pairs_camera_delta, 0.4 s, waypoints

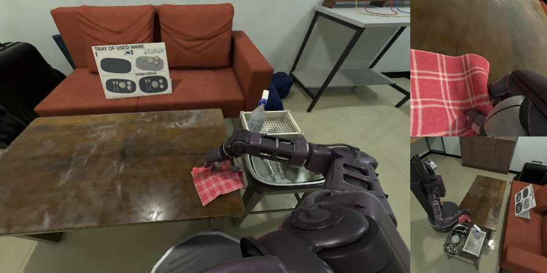R 37 134 625, 9 71 70, -95 -15 28, 0, tips 20 44 99, 18 56 106, 3 41 102, -10 44 102, -24 46 92. Base. Head -24 49. Camera 573, 0 -66 -75

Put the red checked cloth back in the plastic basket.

position x=-58 y=-49 z=+51 rotation rx=+3.5 ry=+6.7 rz=+13.2 thumb thumb_x=-3 thumb_y=+16 thumb_z=-10 index index_x=-2 index_y=-20 index_z=-8 middle middle_x=+0 middle_y=-3 middle_z=-2 ring ring_x=+0 ring_y=+1 ring_z=+0 little little_x=+0 little_y=+0 little_z=+0 | base forward=+0 left=+0 turn_left=+0.0
